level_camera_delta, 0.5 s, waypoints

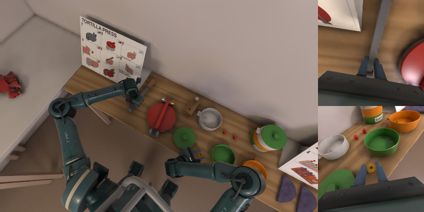R 230 887 78, 76 58 30, 37 -1 -93, 27. L -124 888 365, -1 100 0, 83 1 -56, 18. Base. Camera 923, 2 93 37, 100 -2 0

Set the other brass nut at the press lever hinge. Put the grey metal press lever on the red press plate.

R499477500500500500474 L534454465501494499483 B500500500
